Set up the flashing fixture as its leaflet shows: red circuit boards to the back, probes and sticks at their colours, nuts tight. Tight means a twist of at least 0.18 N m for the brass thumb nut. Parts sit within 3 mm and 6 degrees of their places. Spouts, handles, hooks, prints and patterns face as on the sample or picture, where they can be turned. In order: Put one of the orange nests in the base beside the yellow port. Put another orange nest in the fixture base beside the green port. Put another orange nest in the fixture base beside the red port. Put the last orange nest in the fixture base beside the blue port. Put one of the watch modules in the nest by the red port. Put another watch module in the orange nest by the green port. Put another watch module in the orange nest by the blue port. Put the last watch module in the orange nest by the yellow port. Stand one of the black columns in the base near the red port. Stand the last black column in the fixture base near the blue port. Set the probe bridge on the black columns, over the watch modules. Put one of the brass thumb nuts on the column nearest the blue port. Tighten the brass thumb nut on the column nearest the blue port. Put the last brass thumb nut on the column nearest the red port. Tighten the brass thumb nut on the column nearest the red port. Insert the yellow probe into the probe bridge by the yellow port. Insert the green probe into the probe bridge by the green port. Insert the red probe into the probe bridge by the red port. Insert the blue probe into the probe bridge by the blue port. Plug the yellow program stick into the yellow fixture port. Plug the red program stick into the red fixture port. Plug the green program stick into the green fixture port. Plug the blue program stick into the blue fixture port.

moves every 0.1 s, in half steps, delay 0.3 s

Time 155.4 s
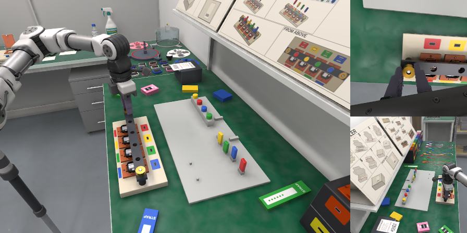C536 R454610409501600499536499407023e374561449

R496502501502612500500e500504500
R496502501502612500500e496492499
R497502504502612500500
R497502504502612500500e504512501
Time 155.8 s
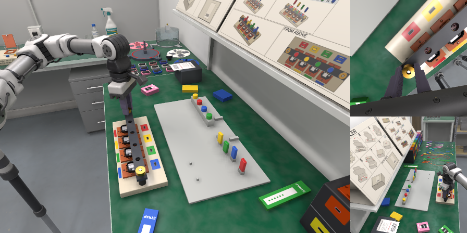C536 R454610409501600499455499411023e375565449

R497502504502612500500e496490499
R497502504502612500500
R499502504502612500500e504508501
R499500504502612498500e494486499
